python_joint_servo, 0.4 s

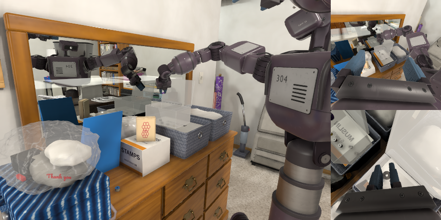R joints 91 94 -111 87 -112 74 97, 517 -703 334, 0 -64 -77, -98 -15 12, 19. L joints 85 56 -22 140 82 -48 -138, 307 -1 710, 21 -97 -12, -97 -20 -11, 94. Torso joints 314. Camera 610 611 518, -8 -97 -24, -100 8 2
right.servo_j([1.584, 1.639, -1.940, 1.524, -1.955, 1.294, 1.690])
right.gripper.move(0.019)
left.servo_j([1.491, 0.979, -0.385, 2.437, 1.435, -0.837, -2.415])
left.gripper.move(0.094)
torso.move(0.314)

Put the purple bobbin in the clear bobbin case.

right.servo_j([1.485, 1.588, -1.952, 1.504, -1.978, 1.209, 1.770])
right.gripper.move(0.001)
